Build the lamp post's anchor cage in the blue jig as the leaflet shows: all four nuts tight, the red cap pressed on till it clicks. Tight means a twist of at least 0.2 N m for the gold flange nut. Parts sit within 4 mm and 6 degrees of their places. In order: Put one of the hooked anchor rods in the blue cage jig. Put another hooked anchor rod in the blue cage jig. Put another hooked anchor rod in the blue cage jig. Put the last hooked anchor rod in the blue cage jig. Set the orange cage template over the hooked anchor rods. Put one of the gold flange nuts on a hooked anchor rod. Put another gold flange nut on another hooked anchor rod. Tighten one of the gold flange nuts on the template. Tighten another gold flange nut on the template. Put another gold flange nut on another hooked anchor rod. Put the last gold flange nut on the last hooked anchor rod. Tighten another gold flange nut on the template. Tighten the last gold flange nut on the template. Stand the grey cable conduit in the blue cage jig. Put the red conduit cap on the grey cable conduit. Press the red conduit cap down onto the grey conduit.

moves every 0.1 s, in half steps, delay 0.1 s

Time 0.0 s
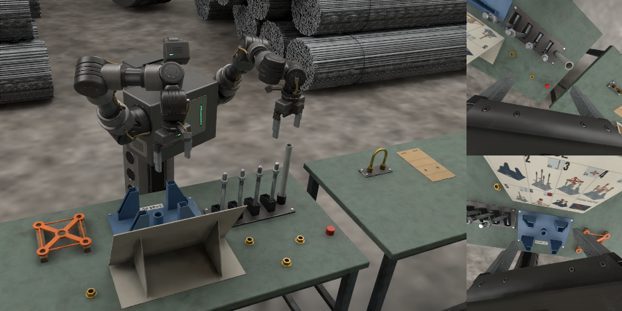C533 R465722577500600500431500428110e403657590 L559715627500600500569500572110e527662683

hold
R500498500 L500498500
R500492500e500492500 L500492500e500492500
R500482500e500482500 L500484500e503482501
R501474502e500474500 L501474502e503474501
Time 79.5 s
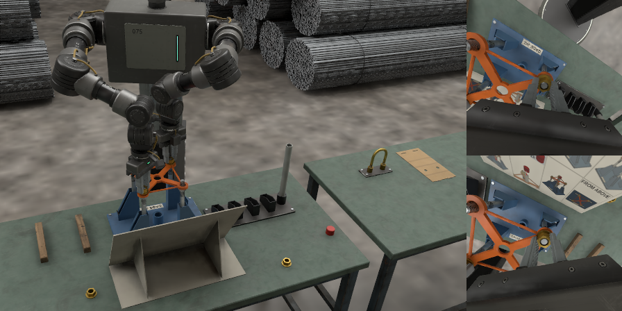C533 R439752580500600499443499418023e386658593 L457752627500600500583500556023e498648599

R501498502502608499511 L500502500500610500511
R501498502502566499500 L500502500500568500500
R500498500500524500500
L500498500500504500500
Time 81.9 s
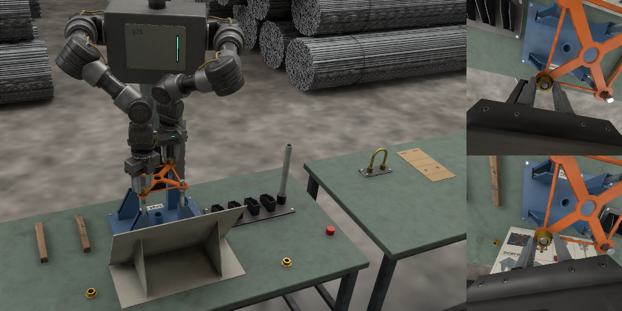C533 R439752580500600500560500580034e392644595 L457752627500600500414500449034e501653599

R498500501500382500500e500502500 L501500502500384500500
R500500500500382500500e500498500 L500500500500384500500
R500500500500384500500e500500500 L500500500500384500500
R500500500500386500500e497506499 L500500500500384500500
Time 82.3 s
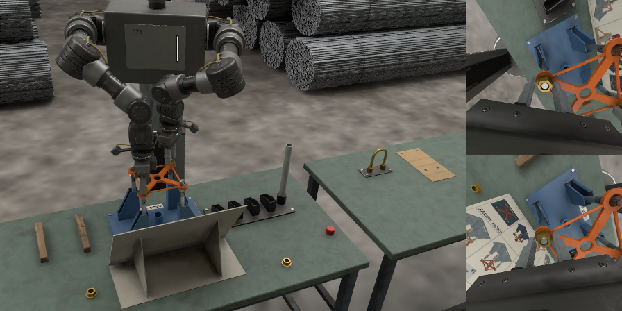C533 R439752580500600500477500597034e393644595 L457752627500600500485500401034e502655599

R501500502500392500466 L500500500500392500466
R500500500502432499500 L500500500502432499500
R500500500500476500500 L501500502502476499500
hold
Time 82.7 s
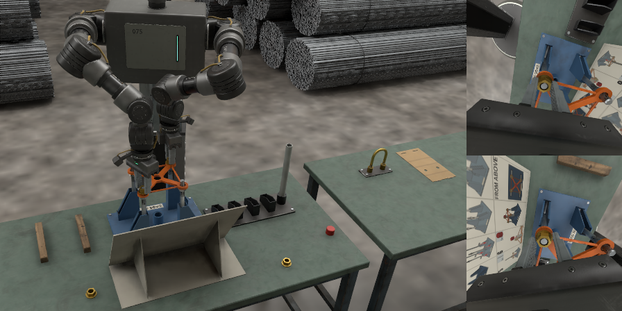C533 R439752580500600500424500565027e393643595 L457752627500600500546500411024e503656599

R501500502500500500500
hold
hold
L500500500500500500500
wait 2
R500500500500548500500 L501500502500550500500
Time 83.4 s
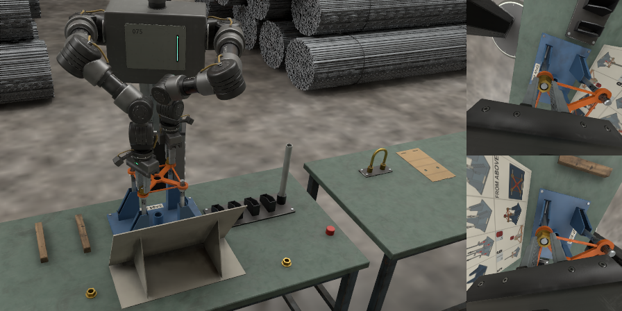C533 R439752580500600500424500565023e393643595 L457752627500600500546500411023e503656599

R500500500500596500500 L501500502500598500500
R500500500500614500500 L498500501500616500500e493488498
R500500500500616500500 L498500501500616500500
R501500502500616500500 L499500503500618500500
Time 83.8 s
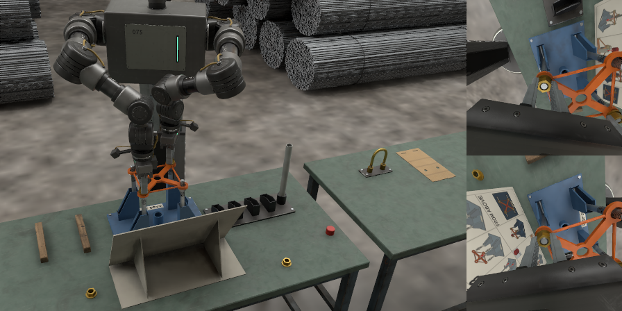C533 R439752580500600500482500598023e390648594 L457752627500600501479501402023e503655599

R501500502500614500500 L501500502498618501500
R501500502500616500500e492518496 L501500502498620501500e496490499
R501500502502616499500e489530498 L499500503500620500500
R501500502502616499500 L498500501500620500500
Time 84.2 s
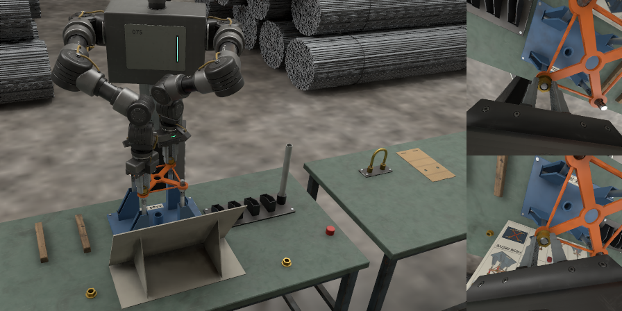C533 R439752580500600499563501578023e387654593 L457753627500600500411500455023e501653599

R501498502502616499500e492516501 L498500501501620502500
R501498502500616500500e500504500 L501500502501618502500
R501500502500616500500e500500500 L501500502499618503500
R501498502500616500500e498500501 L501498502499618503500
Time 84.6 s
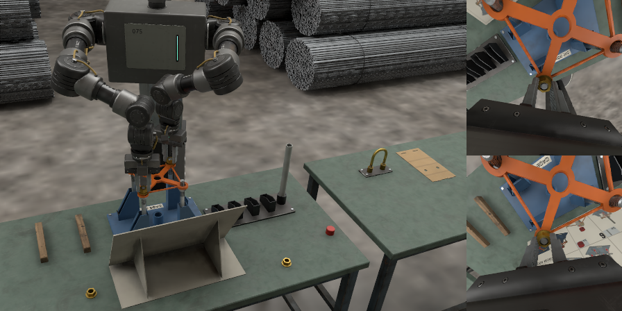C533 R439753580500600499600500501023e386658593 L457753627501600500409500541023e500652599

R501498502502614499500e498498501 L501500502500618500500
R501498502502614499500e502496499 L500500500500618500500
R501498502500616500500e502502499 L500498500500620500500
R501498502500614500500e500498500 L501498502501618502500
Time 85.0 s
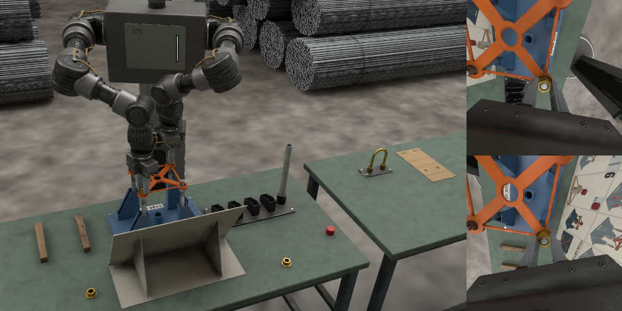C533 R439753580500600499566500425023e386658593 L457753627501600500475500597023e499650599

R501498502502616499500 L500498500501618502500
R501498502502616499500e498498501 L500498500501618502500
R501498502502616499500e502494499 L498498501500618500500
R501498502502614499500e500496500 L498498501500618500500
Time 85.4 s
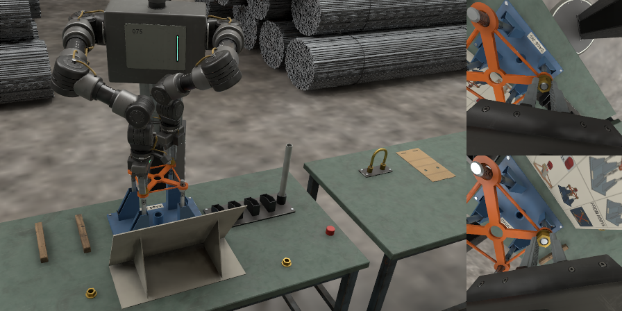C533 R439753580500600499485499401023e385658593 L457753627500600500559500581023e499649599

R501498502502616499500e498498501 L500498500501618502500
R501498502502616499500e501504497 L500498500501618502500
R501498502500608500511 L501498502501610502511
R501498502500568500500 L501498502498570501500
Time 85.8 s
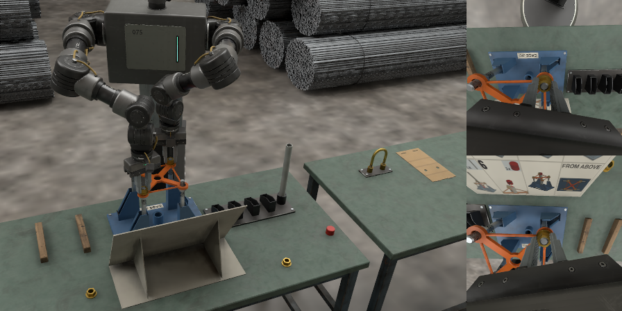C533 R439753580500600499415500447023e386658593 L457753627501600500600499506023e498648599

R501498502502524499500 L498498501498526501500
hold
R501500502500492500500 L501500502500492500500
R500500500500452500500 L503500501500450500500e504500499
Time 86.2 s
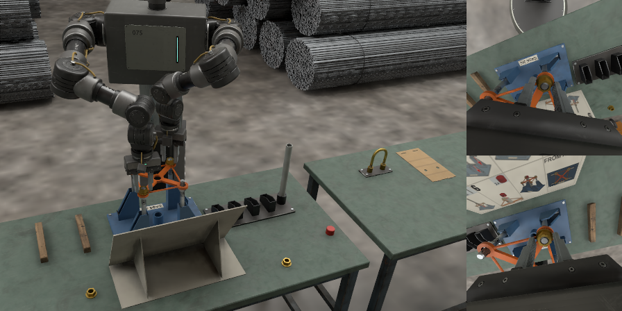C533 R439752581500600500407500464034e385660593 L456752627500600500599500485034e497647599

R499500498500408500500 L502500499501408502500
R500500500500388500500e511468500 L500500500500388500500e506504498
R501500502500384500500 L500500500500384500500
R498500501500384500500 L498500501500384500500
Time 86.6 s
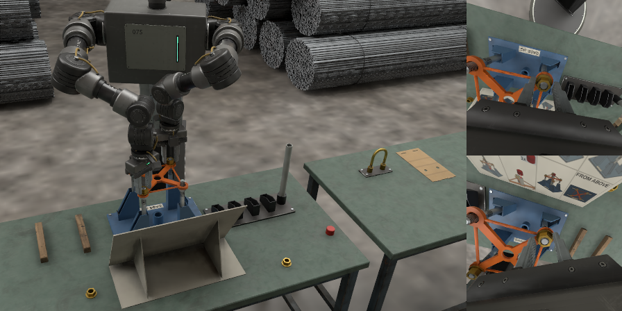C533 R439753580500600500449500414034e386656593 L457752627500600500586500550034e498648599

R498500501500384500500e511468502 L500502500500384500500e504506499
R500500500500386500500 L500500500500384500500
R500498500500386500500 L500498500500386500500
R500498500500384500500e517468505 L501500502500384500500
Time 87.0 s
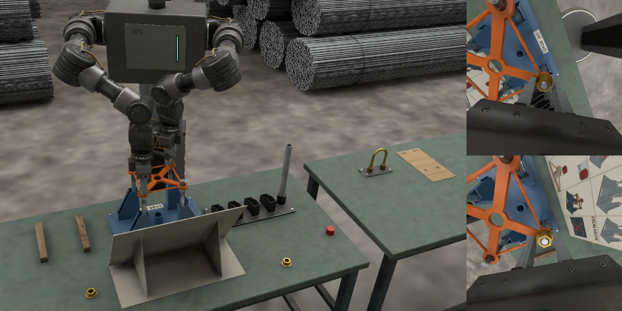C533 R439753580500600500533500406034e389650594 L457753627500600500517500599034e499649599

R500500500500384500500 L500500500500384500500
R500500500500384500500e510484503 L500500500500384500500e503504501
R500500500500384500500e496498499 L500500500500382500500
R498498501500384500500e493502498 L498500501499384498500
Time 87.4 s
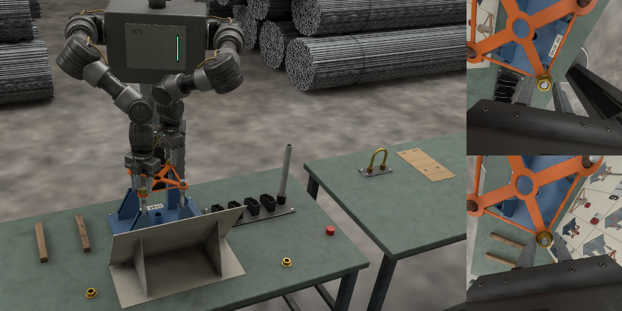C533 R439753581500600500594500465034e393645595 L457753627500600500436500576034e501651599

R498500501500382500500 L498500501499384498500
R500500500502384499500e500498500 L498500501500384500500
R500500500500384500500e500502500 L502500499500384500500
R503500501500384500500e500500500 L503500501500384500500
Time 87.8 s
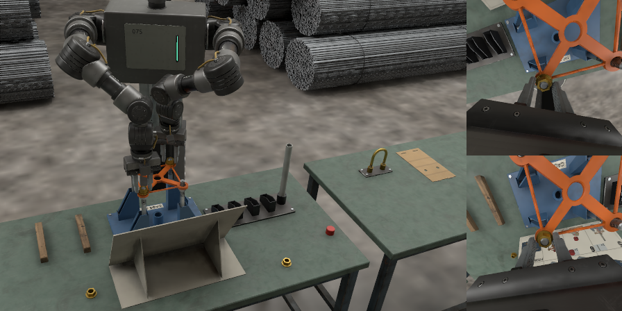C533 R439753580500600500587500549034e393644595 L457753627500600500400500499034e501653599

R500498500500386500500e500502500 L500500500500384500500
R500500500500384500500e500502500 L498500501500384500500
R498500501500384500500e500500500 L498500501499386498500
R500500500500384500500e497504499 L500498500499384498500
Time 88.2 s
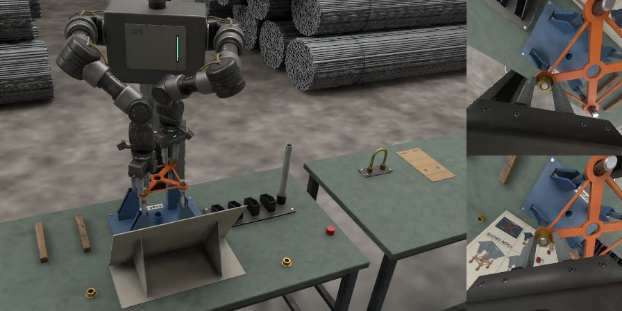C533 R439753580500600500518500598034e393645595 L457753627500600500436500423034e502654599

R500500500502384499500e493504498 L500498500500384500500
R500500500502384499500 L501500502500384500500
R500498500500394500466e500498500 L501500502500394500466
R500498500500434500500 L500500500500432500500
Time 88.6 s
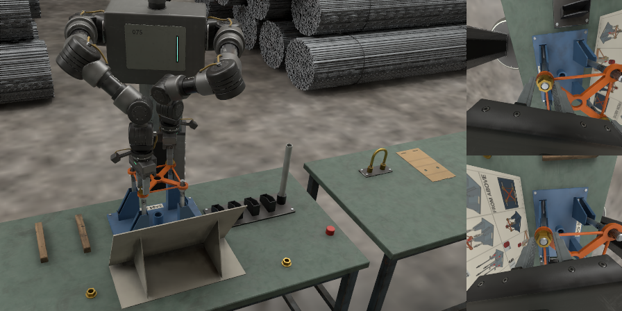C533 R439753580500600500437500578034e393644595 L457753627500600500517500401034e503656599

R501502502500476500500
L500500500500496500500
hold
hold
hold
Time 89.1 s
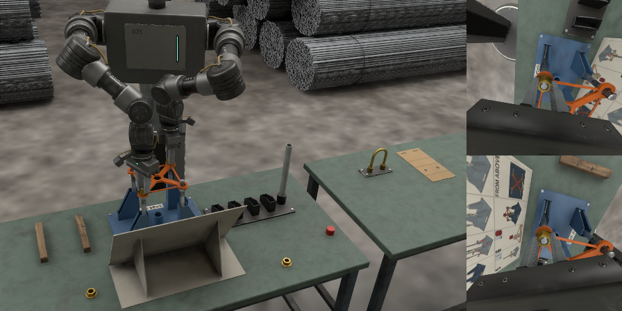C533 R439752581500600500423500563023e393645595 L457753627500600500537500407023e503657599

hold
R500500500500548500500 L501500502500550500500e497492499
R500500500500598500500 L501500502500598500500
R500502500500616500500 L500502500500616500500
R500502500500616500500 L498502501500618500500e496492499
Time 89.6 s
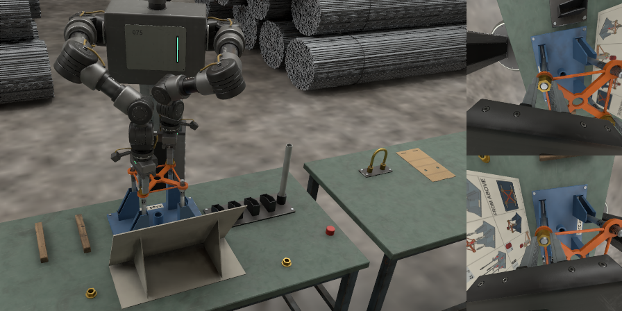C533 R439752580500600500459500591023e391647594 L457753627500600500491500400023e503656599

R499502503500618500500 L501502502500620500500
R499502503500616500500 L501502502500618500500
R500502500502616499500 L501502502500618500500
R500502500502618499500 L499502503500618500500e489492500
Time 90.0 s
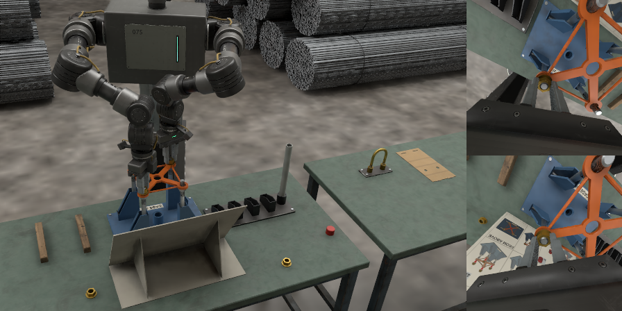C533 R439753580500600499544501590023e387654593 L457753627500600501417500445023e502654599

R501502502500616500500e496522499 L501502502498618501500
R501502502500616500500e498510501 L501502502498618501500
R501502502502616499500e500500500 L501502502500618500500
R501502502502616499500e500502500 L501502502501618502500
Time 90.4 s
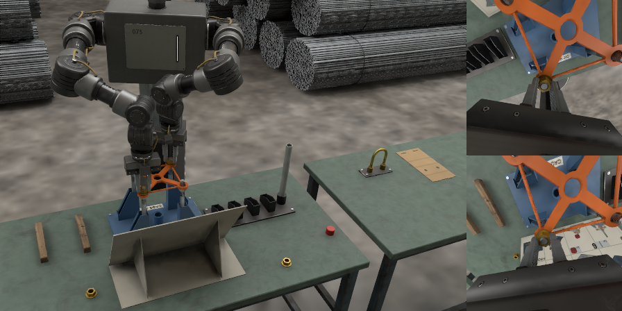C533 R439753580500600499597500523023e386659593 L457753627500600500405500530023e501652599

R501502502502614499500e500498500 L501502502501618502500
R501502502502616499500e498500501 L498502501500620500500
R501502502502616499500e500502500 L498502501500618500500
R501502502502616499500e502500499 L500502500501618502500
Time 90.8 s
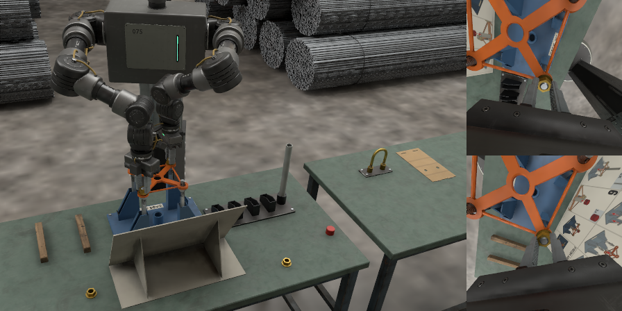C533 R439753580500600499581499441023e385658593 L457753627501600500463500593023e499651599

R501502502502618499500e500502500 L500502500501618502500
R501502502503616501500e503500501 L500502500500618500500
R503502501503616501500e504506501 L500502500500618500500
R501502502502618499500e503504497 L500502500500620500500
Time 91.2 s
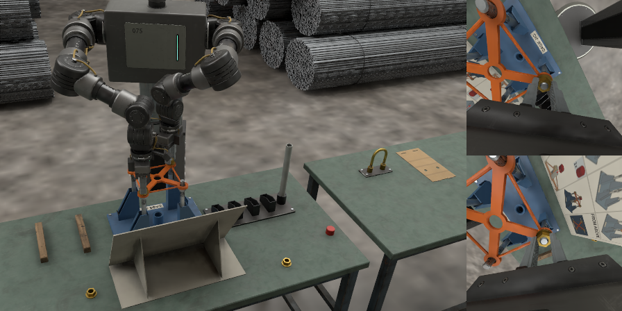C533 R439753580500600499506499400023e385658593 L457753627500600500549500587023e498649599

R501502502502618499500e500498500 L500502500500620500500
R501502502502616499500e498500501 L500502500501618502500
R503502501502616499500 L500502500501618502500
R503502501502608499511 L500502500500610500511
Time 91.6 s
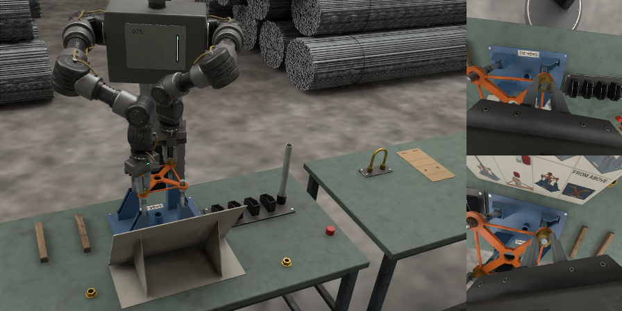C533 R439753580500600499427499432023e386658593 L457753627500600500599500517023e497647599

R501502502502566499500 L500502500500568500500
R501502502502524499500
hold
R502498499500492500500 L500500500500492500500
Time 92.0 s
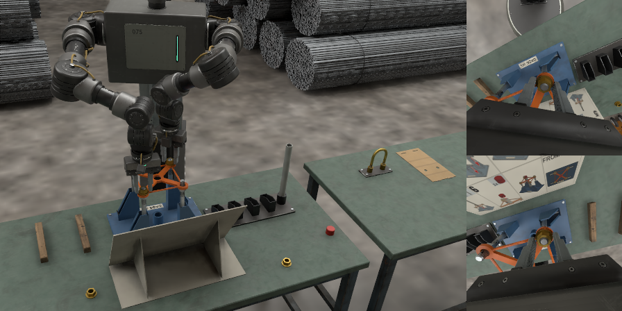C533 R439753581500600500406500467034e385662593 L457753627500600500597500476034e497647599

R500498500500452500500 L500500500500452500500
R500500500500408500500e506470500 L500500500500408500500e504504499
R500500500500388500500 L500500500498388501500
R500498500500384500500 L500500500498386501500
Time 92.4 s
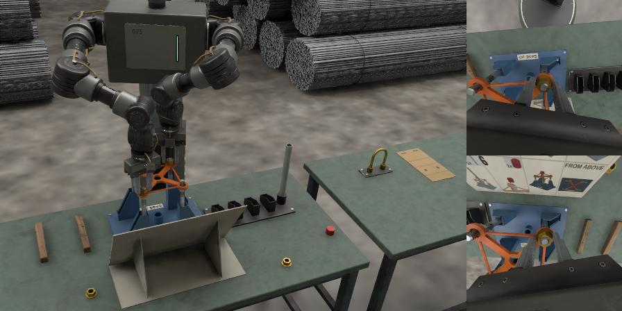C533 R439753580500600500431500428034e386660593 L457753627500600500598500521034e497648599

R500500500500384500500 L501500502500384500500e508508499
R500500500500384500500e513468500 L500498500500384500500
R498498501500384500500 L500498500500384500500
R500498500500386500500 L500500500500384500500
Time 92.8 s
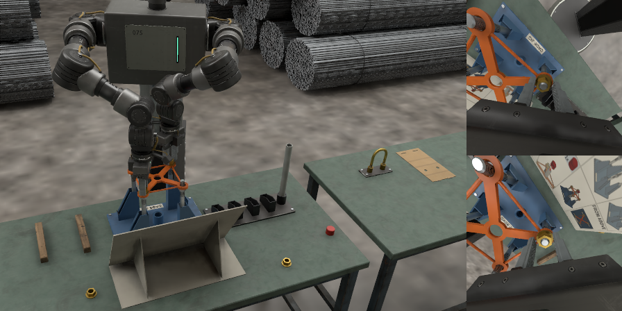C533 R439753580500600500511500401034e388653593 L457753627500600500547500588034e499649599

R501502502500384500500e517470505 L501502502500384500500e504508499
R500500500500384500500 L500500500500384500500
R498498501500384500500 L500500500500384500500
R500498500502384499500e510486503 L500500500500384500500
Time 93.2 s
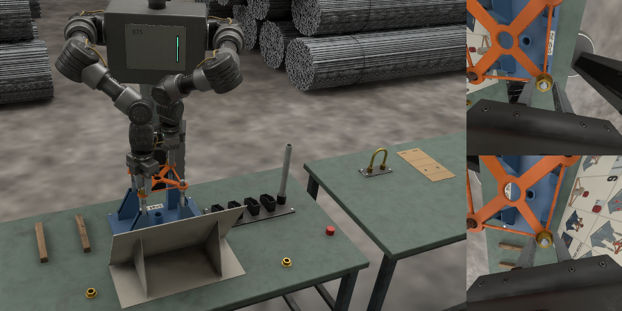C533 R439753581500600500583500444034e392647594 L457753627500600500462500593034e500651599

R500500500502384499500e500500500 L500500500500384500500
R500500500500384500500e497506499 L498500501499382498500
R499500498499382498500e500500500 L498500501499382498500
R500500500499384498500e500502500 L500500500500386500500
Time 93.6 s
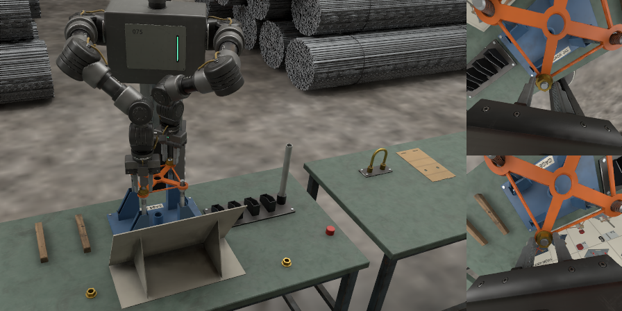C533 R439753580500600500596500527034e393645595 L457753627500600500405500531034e501653599

R501500502500384500500e493504498 L501500502500384500500
R501500502500384500500e500502500 L501500502500384500500
R500500500500384500500e500496500 L500500500500384500500
R500498500500384500500e500500500 L500500500500384500500
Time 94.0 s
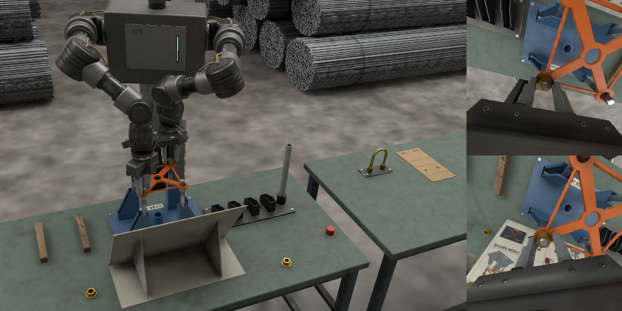C533 R439753581500600500540500592034e392645595 L457753627500600500415500447034e502655599

R500500500500384500500 L500500500500384500500
R500500500500384500500e500496500 L500500500500384500500e500502500
R500500500500384500500e497506499 L500500500500384500500
R500500500502394499466 L500500500500394500466
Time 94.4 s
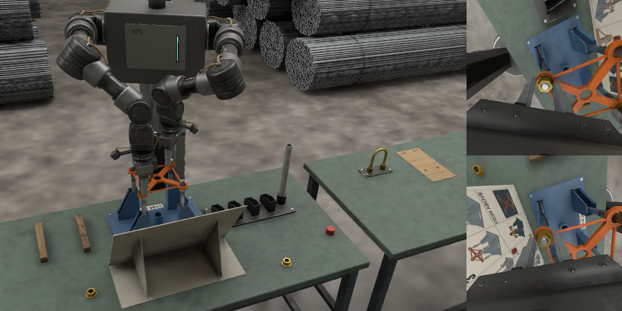C533 R439753580500600500456500590034e393645595 L457753627500600500487500401034e503656599

R498500501500434500500 L500500500502434499500
R500500500500476500500 L500500500502476499500
hold
hold
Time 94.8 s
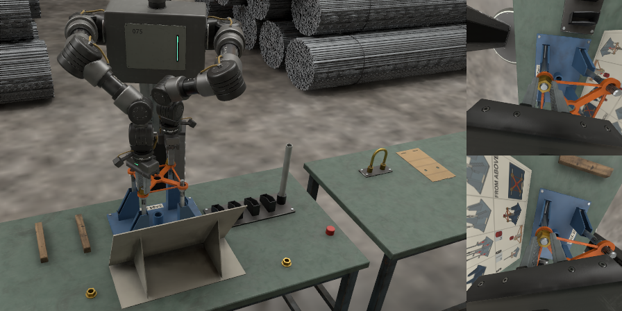C533 R439753580500600500424500564023e394644595 L457753627500600500527500404023e503657599

hold
hold
L501498502500500500500
hold
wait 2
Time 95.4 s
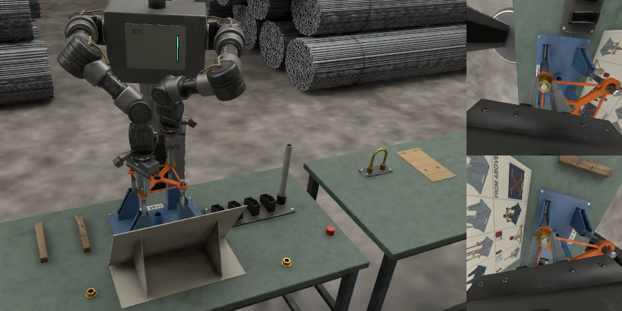C533 R439753580500600500424500565023e394644595 L457753627500600500527500404023e503657599

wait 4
R500500500500544500500 L498498501500548500500
R500500500500586500500 L498498501500596500500
R501500502500600500500 L499498503500614500500e494488500
R499500503500602500500 L499498503500616500500
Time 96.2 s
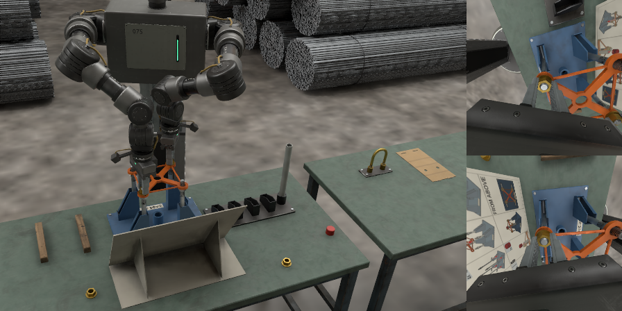C533 R439753580500600500456500590023e392646594 L457753627500600500482500402023e503657599

R499500503500602500500 L499498503500616500500
R501500502500602500500 L499498503498616501500
R501500502502604499500 L499498503500616500500e495490498
R501500502502604499500 L501498502501616502500
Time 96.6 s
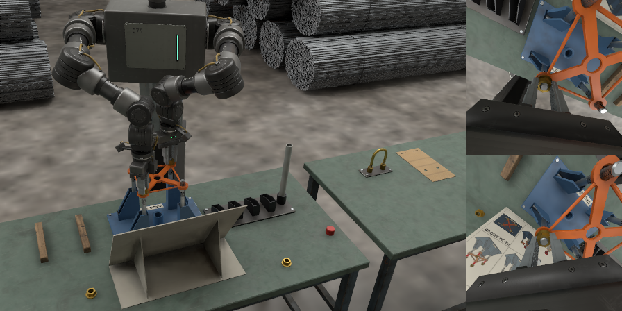C533 R439753580500600499531501595023e389652593 L457753627501600500413501451023e501655599

R501500502500602500500 L501498502501616502500
R501500502500602500500 L501498502501616502500e496488499
R501500502502604499500e492514501 L499498503501616502500
R501500502502604499500 L499498503501618502500
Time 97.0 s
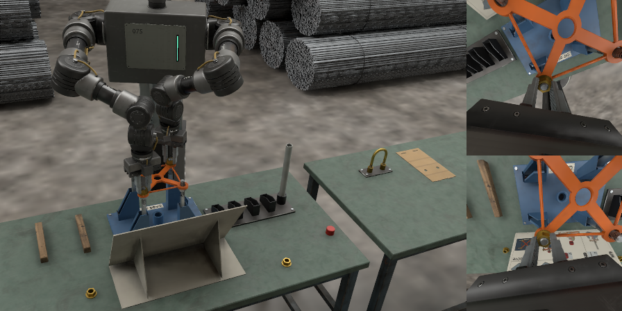C533 R439753580500600499589500547023e386658593 L457753627501600500406500534023e500653599

R501500502500604500500e500504500 L498498501501618502500
R501500502500602500500e502500499 L500498500501616502500
R501500502500604500500e504498499 L500498500501616502500
R501500502502604499500e502498499 L501498502501616502500
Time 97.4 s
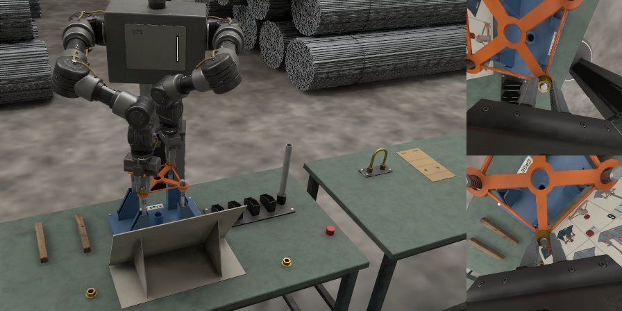C533 R439753580500600499596500471023e385659593 L457754627501600500467500594023e499651599

R501500502502602499500e500500500 L499498503501616502500
R501500502500602500500e502504499 L498498501501616502500
R501500504500604500500e502502499 L498498501501616502500
R501500502500604500500e502502499 L500498500501616502500
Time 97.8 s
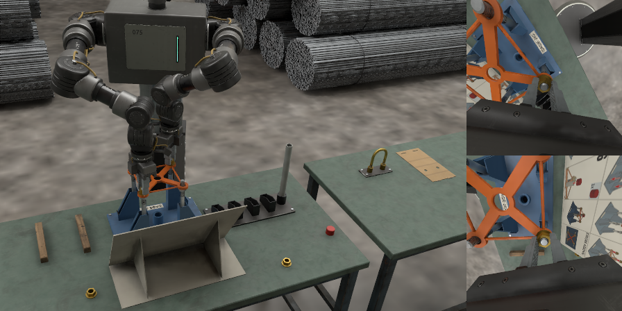C533 R439753580500600499548500412023e385659593 L457754627501600500551499586023e498650599

R501500502502602499500e504496499 L500496500501616502500
R501500502502602499500 L501496502499614503500
R503500503500594500500e503496501 L501498502498600501500
R503500503500582500500 L499498503500586500500
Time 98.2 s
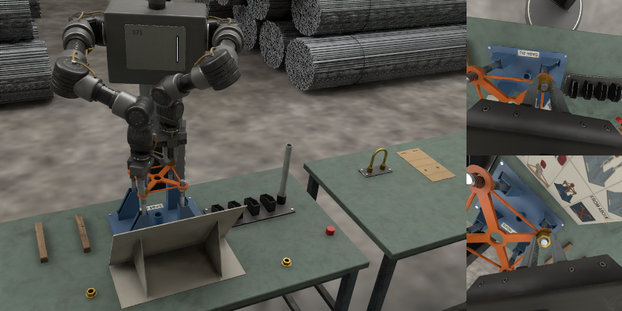C533 R439753580500600500474500403023e385660593 L457754627500600500598500519023e498648599

R503500503500564500500e503504501 L499496503500566500500
R501500502502550499500 L500496500500550500500
R501500504502530499500 L500498500500530500500
R499500504 L498498501
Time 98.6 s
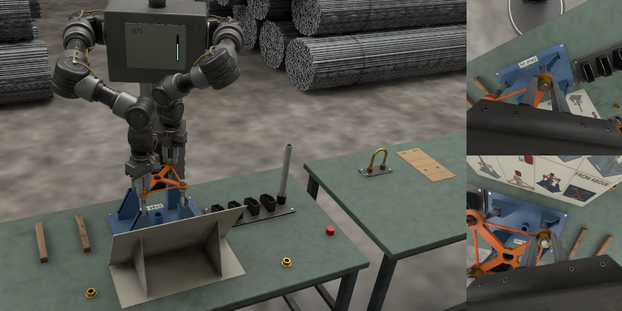C533 R439753580500600500436500423026e386660593 L457753627500600500597500476026e497648599

hold
hold
R501500504500500500516 L498498501498500501516
hold
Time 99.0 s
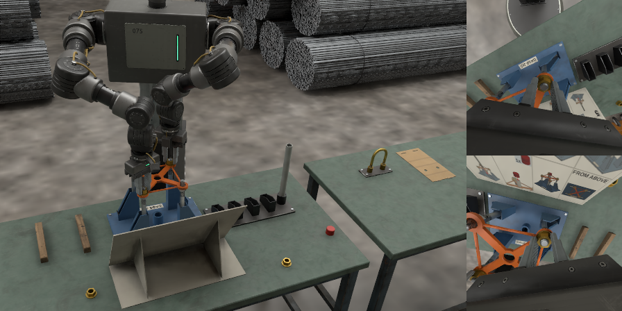C533 R439753580500600500435500424026e385660593 L457753627500600500597500474026e497647599

hold
hold
hold
hold
R500490500e501488497 L503492501
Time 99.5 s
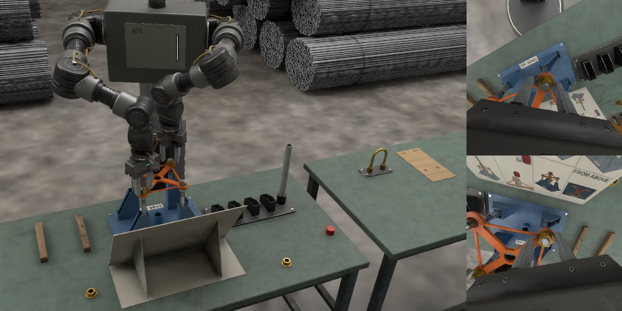C533 R439754581500600500435500424042e385660593 L456753627500600500596500474042e497647599

R500474500e498464501 L501478502
R484462497500486500503e488450496 L504462499500482500503
R458462494500460500500e463450496 L510454492500450500500
R425484491500438500500e433468496 L525466481500424500500
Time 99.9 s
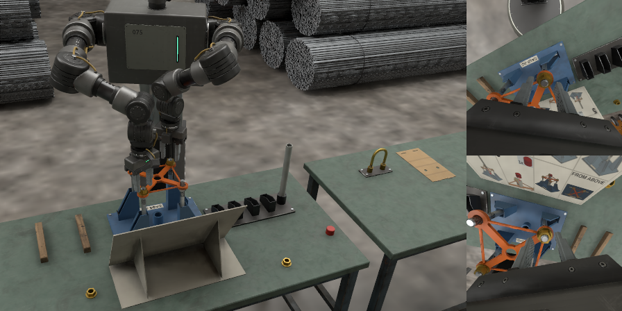C533 R438749580500600500438500422042e385654593 L457749627500600500598500479042e498643599

R398512483502430499500e415484498 L543488466502410499500e565484503
R382532478502428499500e408494503 L556502455502402499500e575494503
R382536478500428500500 L559510451500402500500
R381538481500428500500 L562514455500402500500
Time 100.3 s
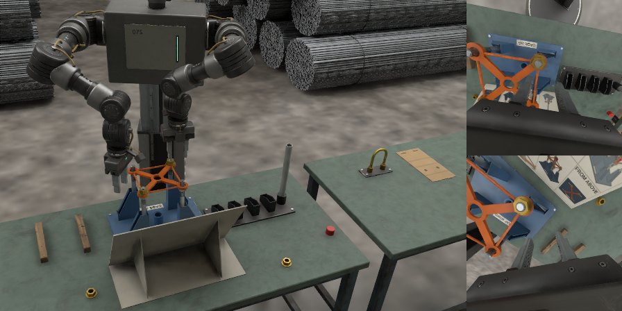C533 R418750577500600500483500401045e368649592 L465745620500600500591500542045e510638600

R381534481500428500500 L564510454500402500500
R381534483500428500500e417514519 L563510456500402500500
R379536481500426500500e412526522 L562512455500400500500
R385536481500430500500 L560512453499404498500
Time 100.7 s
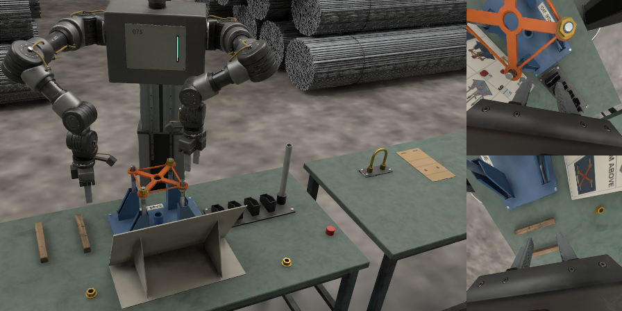C533 R392758572500600500537500407045e349651595 L479747610500600501538500593045e528641603

R388536482500432500500e426534530 L561512451499402498500
R409526483497444499500e437528526 L562510453500402500500
R437518490498462501500e462516518 L562510455498402501500e548510521
R468506494498480501500e483510506 L562510455497402499500
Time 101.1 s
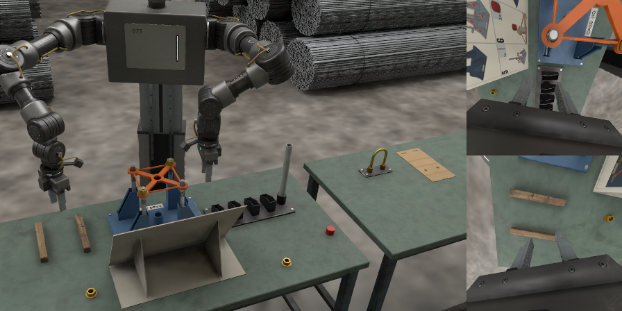C533 R368765569500600500576500435045e333657601 L492750600500600501465499594045e542644607

R490502497500492500500e493504505 L564510452499402498500
Re500504500 L562512455500404500500
R500500500 L562512453500402500500
L562512453500402500500
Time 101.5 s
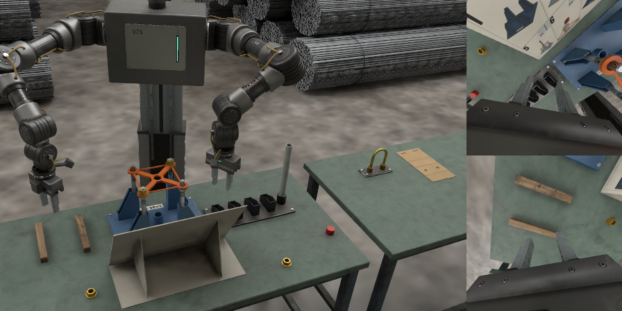C533 R364766568500600500582500442045e331658602 L506752590500600500411500546045e551647612

L562510453499400498500
L561510455499402498500
L561510455499406498500
L552510460500418500500
